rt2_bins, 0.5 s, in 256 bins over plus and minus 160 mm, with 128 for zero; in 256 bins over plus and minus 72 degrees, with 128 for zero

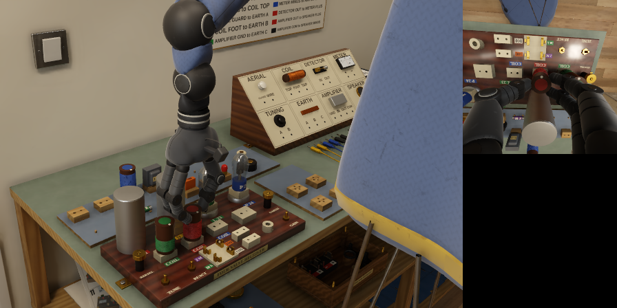R 519 108 111, -3 3 -100, 0 100 3, 28, tips 0 -26 176, 15 26 178, -15 23 177. Base. Camera -166 665 670, 65 -62 -44, -68 -73 4

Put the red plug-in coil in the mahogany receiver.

0 129 128 135 128 128 128 195 128 125 128 128 130 128 128 133 128 128 128 128
